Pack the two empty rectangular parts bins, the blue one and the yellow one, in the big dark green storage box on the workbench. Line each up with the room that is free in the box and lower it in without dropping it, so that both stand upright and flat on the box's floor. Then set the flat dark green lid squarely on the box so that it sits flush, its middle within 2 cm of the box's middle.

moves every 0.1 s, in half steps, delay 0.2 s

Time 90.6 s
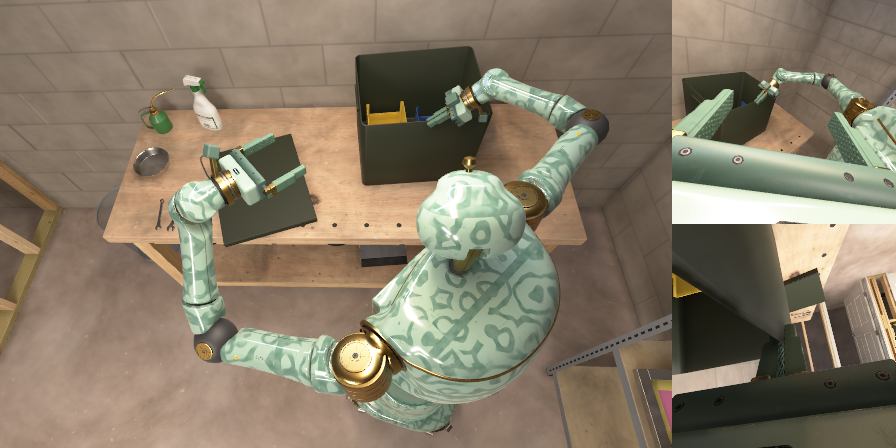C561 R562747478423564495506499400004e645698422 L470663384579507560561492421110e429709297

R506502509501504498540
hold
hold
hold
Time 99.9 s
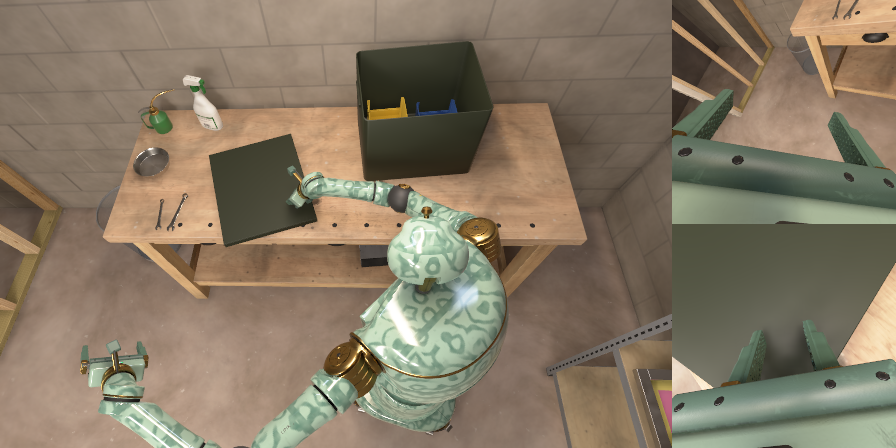C561 R441819454448580531551500586044e541781427 L346752305443554562578559520110e439743237

R502530500
R500530500
R502530501
R502526501
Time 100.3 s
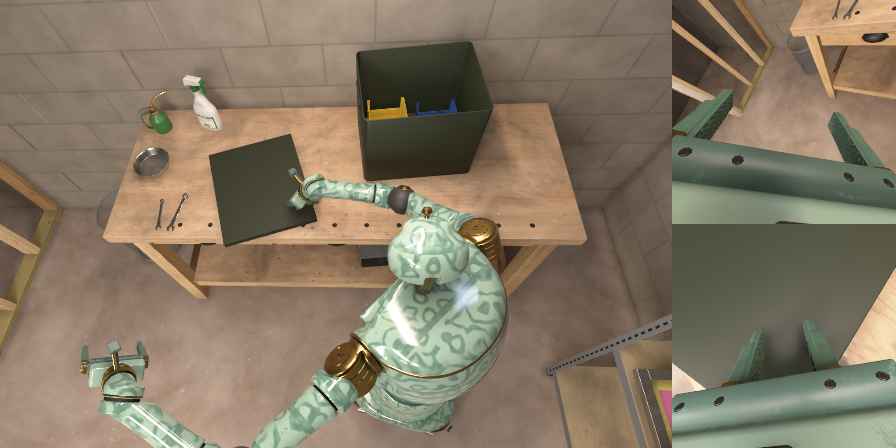C561 R441822454447579531551501586043e541782426 L346752304443554562578559520110e439743237

R502522501
R502518501
R505516497501500496500
R514514489
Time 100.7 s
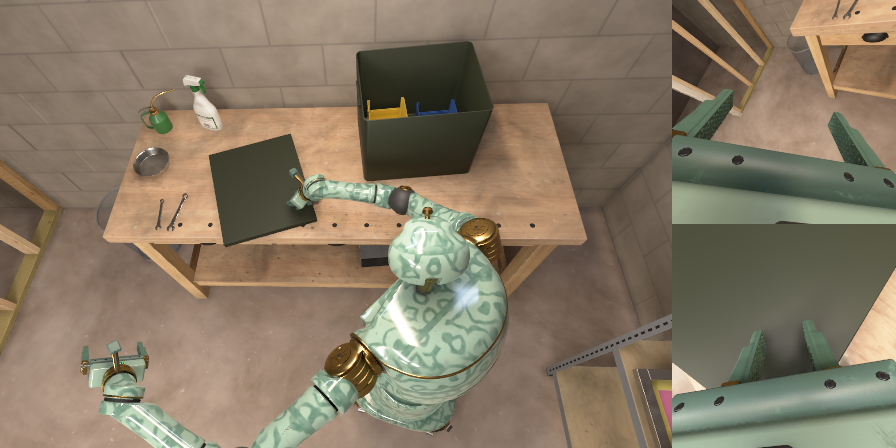C561 R441822454447579530551501586043e541782426 L346752304443554562578559520110e439743237

R526514480
R536514471501502496500
R545512463
R552512457
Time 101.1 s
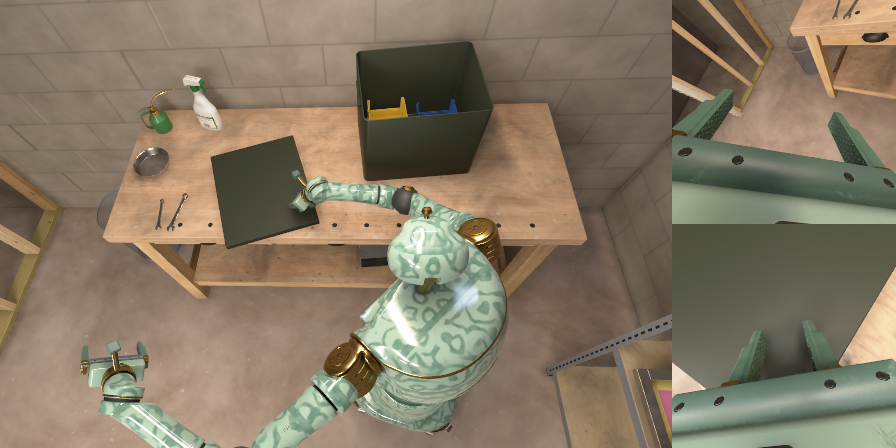C561 R445821450447579531552501585043e546786428 L346752304443554562578559520110e439743237

R555512452499502496500
R558512450499504496500
R560512449
R560512449501502494500
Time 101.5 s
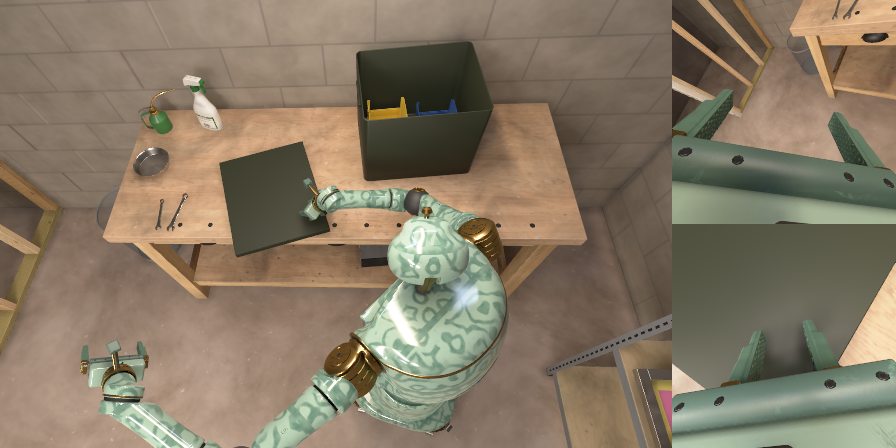C561 R457821441447579532554501584044e557792429 L346752304443554562578559520110e439743237

R558512450
R556512450499502496500
R555512452499502496500
R548512460501502496500
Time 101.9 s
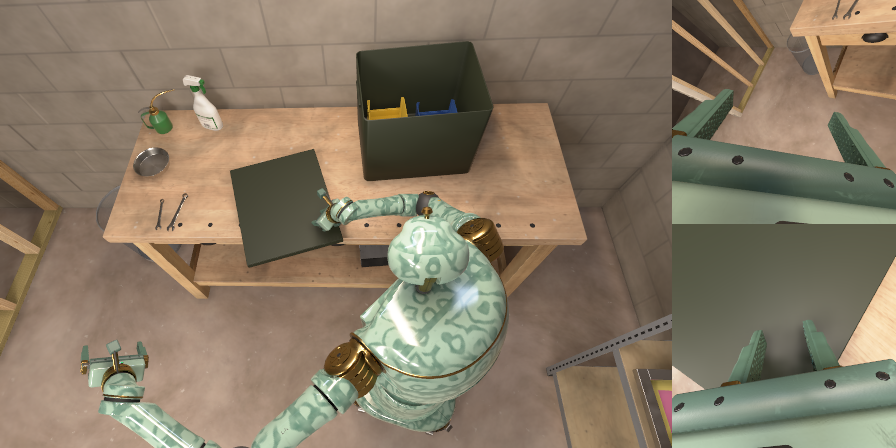C561 R469821430448579533555501583044e566798429 L346752304443554562578559520110e439743237

R539512466
R533512472499502494500
R522512481
R512512491
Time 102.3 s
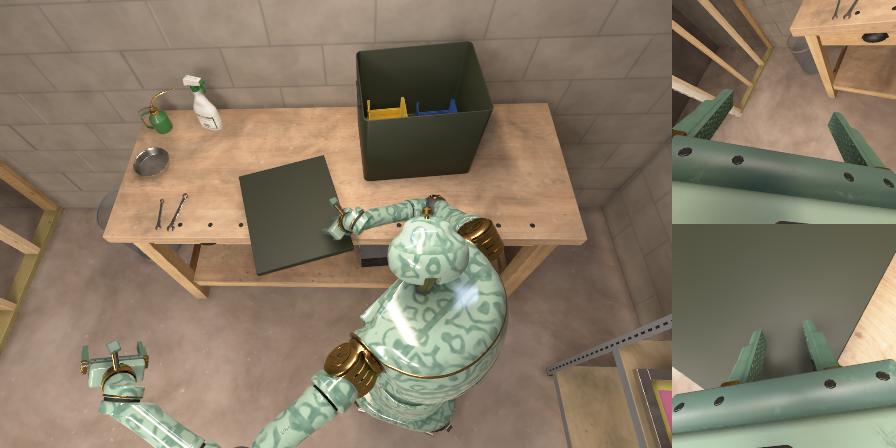C561 R478821423449579534557501582044e571801427 L346752304443554562578559520110e439743237

hold
hold
R502476500
R500452502500500498540
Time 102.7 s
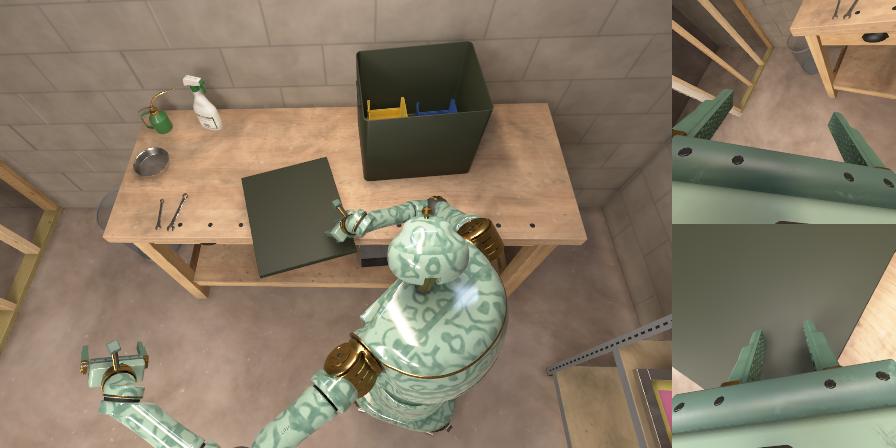C561 R479821422449579534557501582044e571801427 L346752304443554562578559520110e439743237

R493444512501502514540
R486450520500504527540
R484452530497504533526
R484452539496504536500
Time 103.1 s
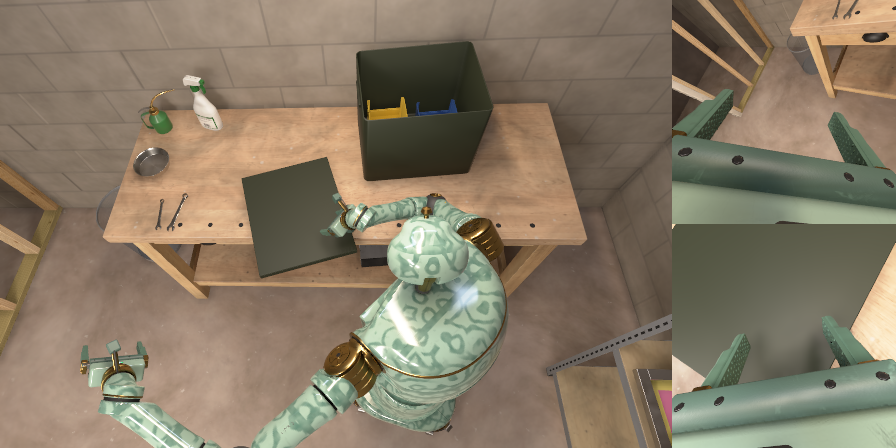C561 R477811424443574535558507581094e571799429 L346752304443554562578559520110e439743237

R491454539493500539500
R498456537491496539500
R506460534490494535500
R513464528487492534500
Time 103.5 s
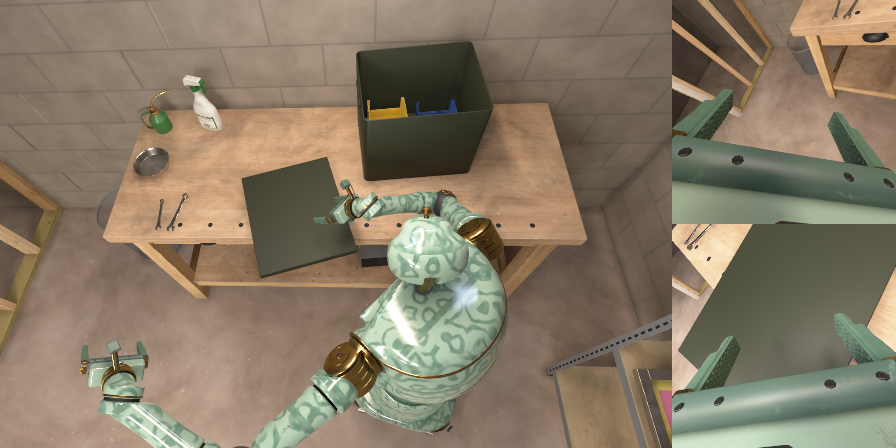C561 R475801433424557531554527580109e581798432 L346752304443554562578559520110e439743237

R520468524485490534500
R527470518483490535500
R534472513481488533500
R539476509481486531500
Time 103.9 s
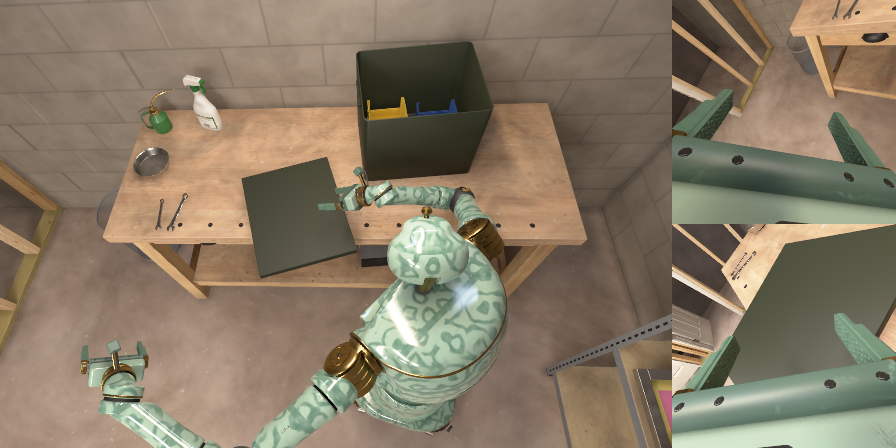C561 R479793438410539520539548578109e597796432 L346752305443554562578559520110e439743237

R542478505480486529500
R547480499478488530500
R552484494476488528500
R555488487475486526500
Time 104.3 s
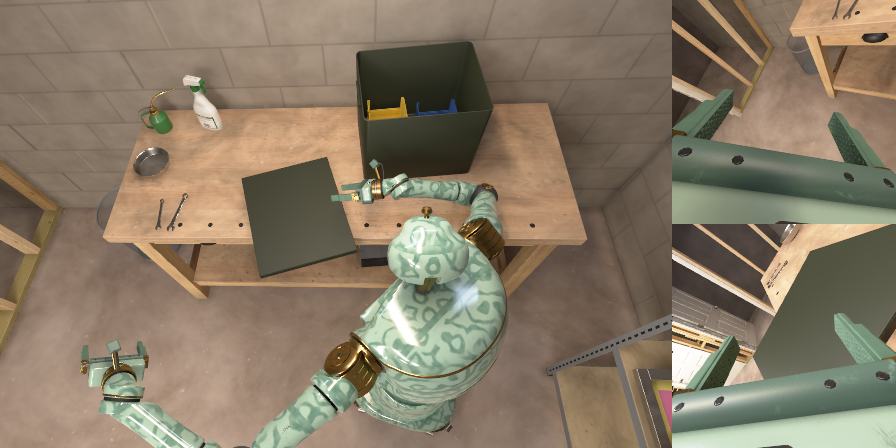C561 R489789439402520506519567572109e614790432 L346752305443554562578559520110e439743237

R554490485475488524500
R555494489474494520500
R560498484472494519500
R562502467468492520500
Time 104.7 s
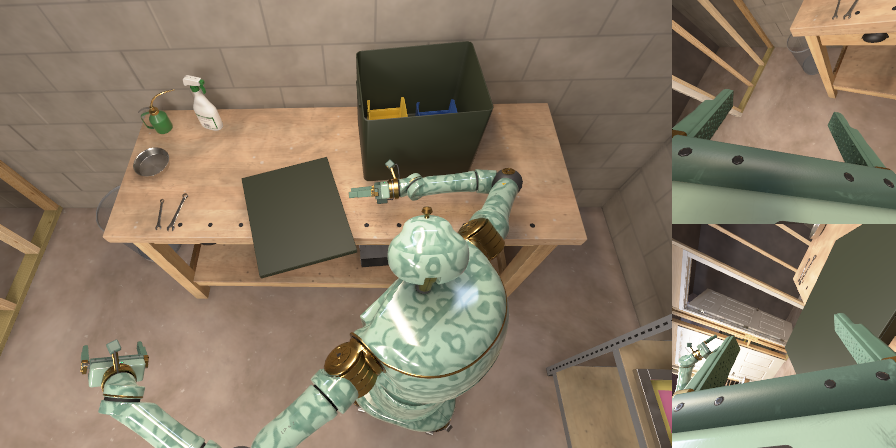C561 R501787437400503497501581559109e626769435 L346752304443554562578559520110e439743237

R560510457465496518500
R555518452465500516500
R545524446466506514500
R534534443468510512500
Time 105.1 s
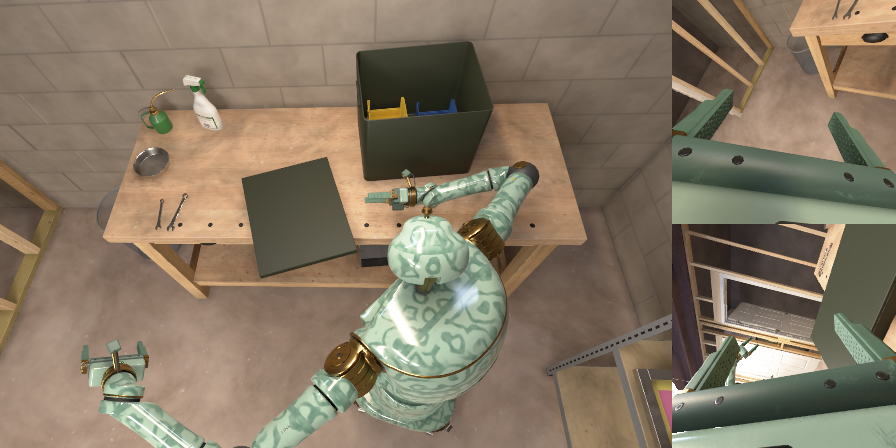C561 R514789430401489496488592536109e634763431 L346752305443554562578559520110e439743237

R519544440469518507500
R504552437472524504500
R489558435478528501500
R476564434481530498500
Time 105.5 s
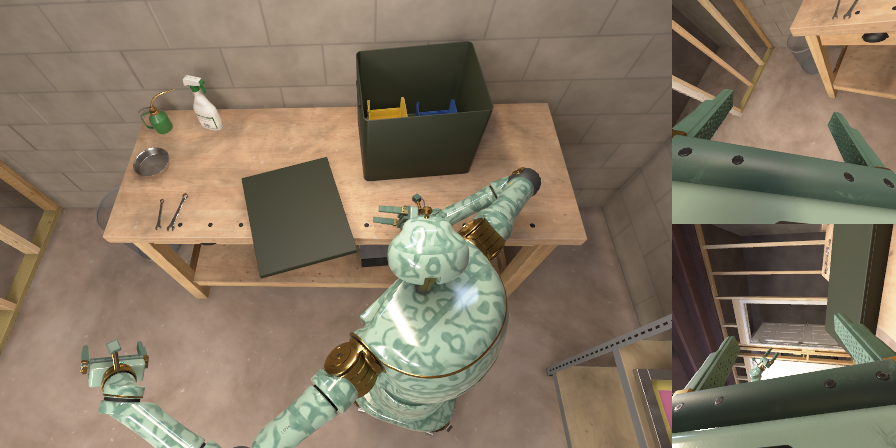C561 R519798417402484513486598515109e634772429 L346752304443554562578559520110e439743237

R467568436487530495500
R459568440490530494500
R462558451493524496500
R471544464495518497500
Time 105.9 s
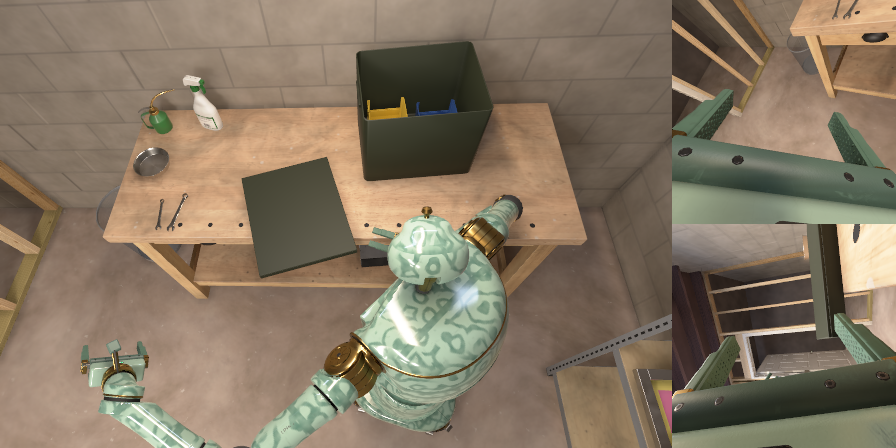C561 R512813404408489537491599506109e625800416 L346752305443554562578559520110e439743237

R482526477499510496500
R494510491
hold
hold
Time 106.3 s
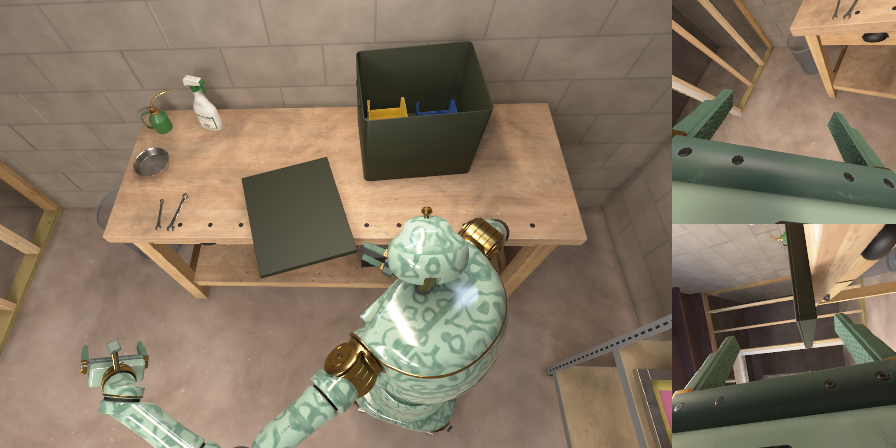C561 R508819399411492546494600505109e619810408 L346752304443554562578559520110e439743237

hold
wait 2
R500500502
hold
hold
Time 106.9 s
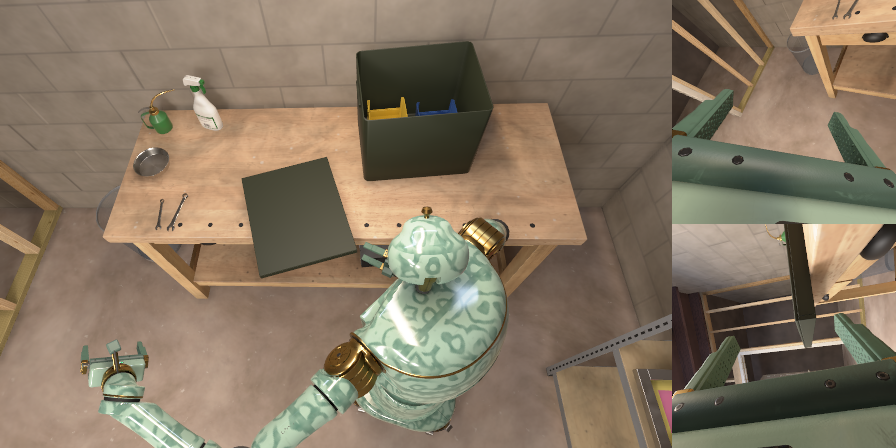C561 R508820399411492545494600505109e619809408 L346752304443554562578559520110e439743237

hold
Re508506482
R500500498e518510463
Re521512456
Re520510454
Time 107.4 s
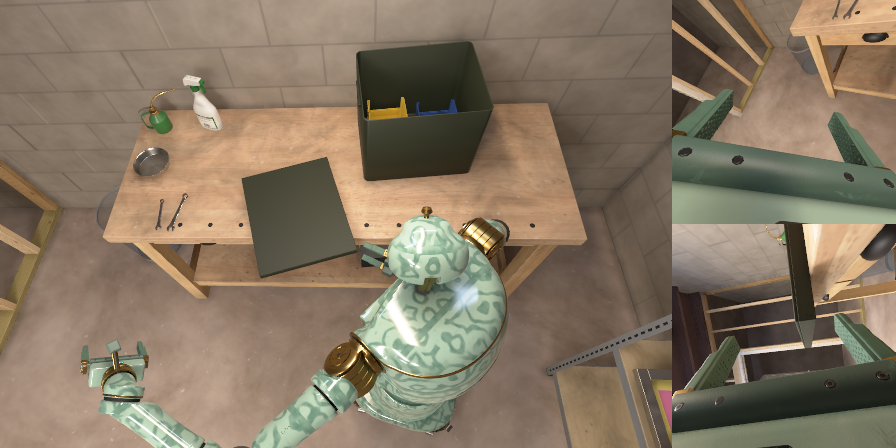C561 R508820399411492545494600505109e621810404 L346752305443554562578559520110e439743237

Re513506466
hold
hold
hold
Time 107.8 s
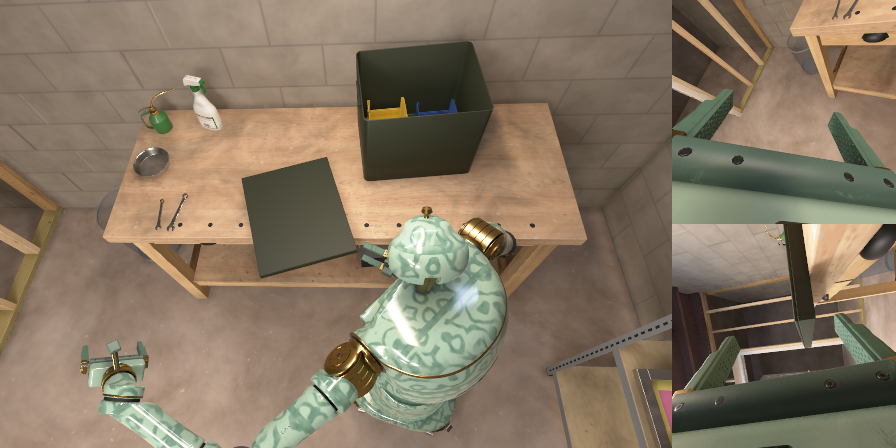C561 R508820399411492545494600505109e624812397 L346752304443554562578559520110e439743237

R500498500498500500500e503504487
Re509506469
R500500498e512508456
Re511506458
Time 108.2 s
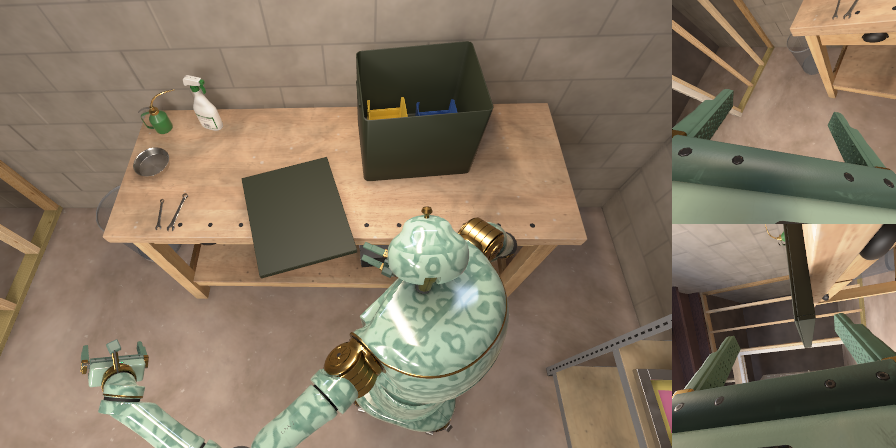C561 R508820399411492545494600505109e625812394 L346752305443554562578559520110e439743237

hold
hold
hold
R497504503504500507475
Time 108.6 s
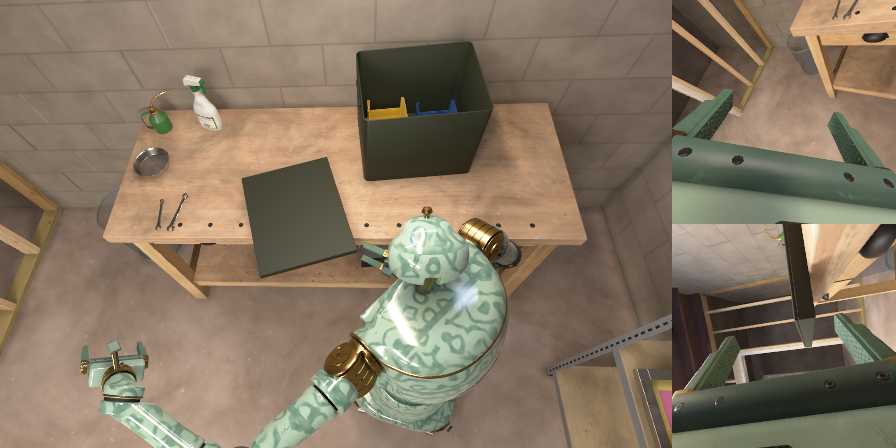C561 R508820399411492545494600505109e627813389 L346752304443554562578559520110e439743237

R493508506507500513500
R488514509508502519500
R484516512510502526500
R482518512513502530500
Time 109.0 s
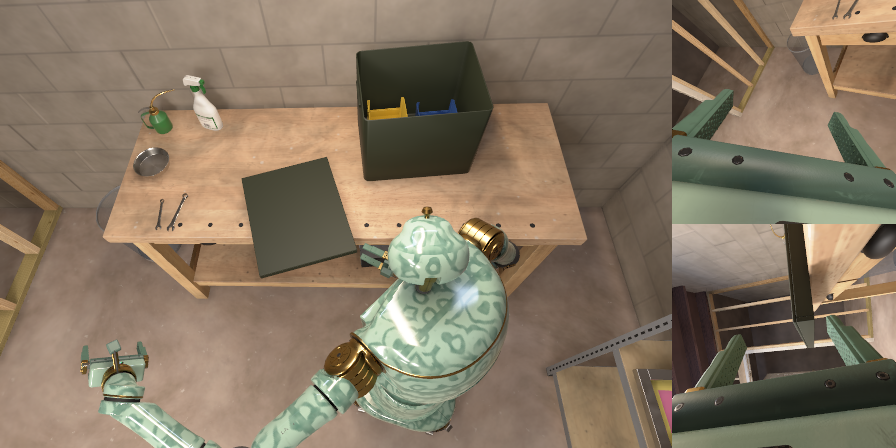C561 R506821400412485545487599508085e623815390 L346752304443554562578559520110e439743237

R482518512513500530473
R480512511512500524500
R476504514508500519500
R469494517505500511500
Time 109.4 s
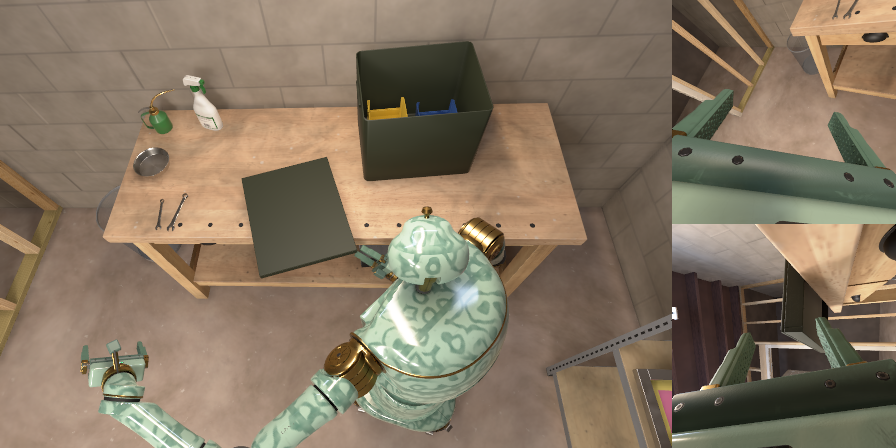C561 R502825403419462544466592517057e612820392 L346752304443554562578559520110e439743237

R464484521
R466480520
R470480519
R475484514
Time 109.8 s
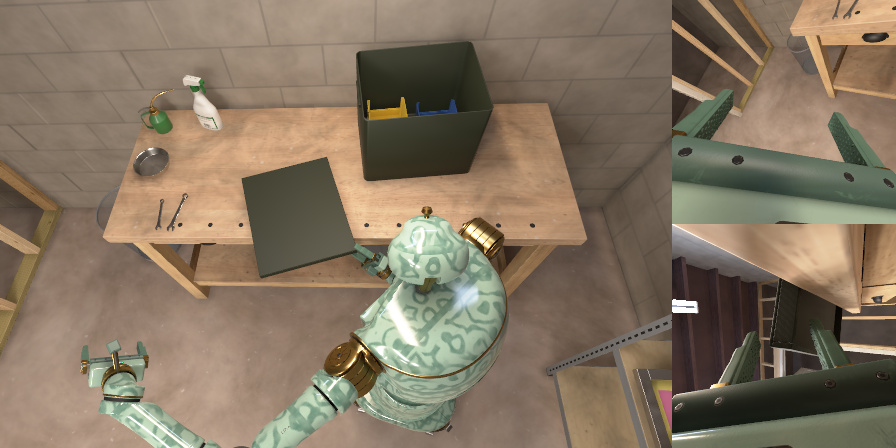C561 R495823407422455543460589520057e605821394 L346752304443554562578559520110e439743237

R482488510
R489494507
hold
hold
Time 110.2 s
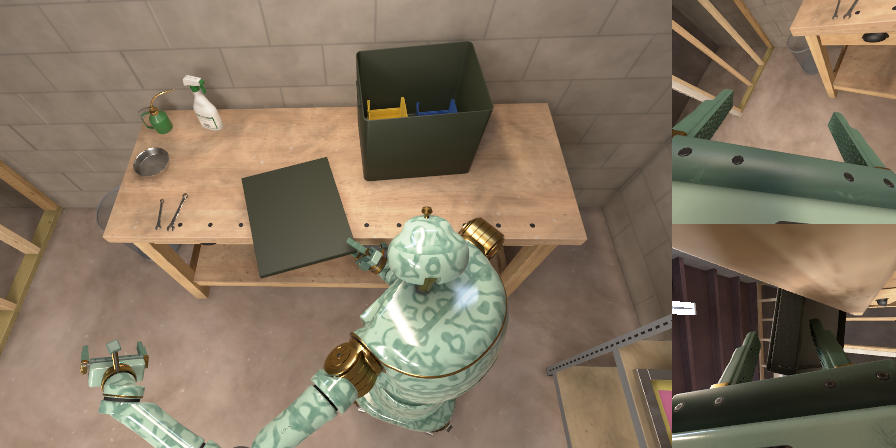C561 R490820410422455543460589520057e602822395 L346752304443554562578559520110e439743237

R502498500500502500460
R502498500500502500460
R502500500500500500460
R502500500500500500490
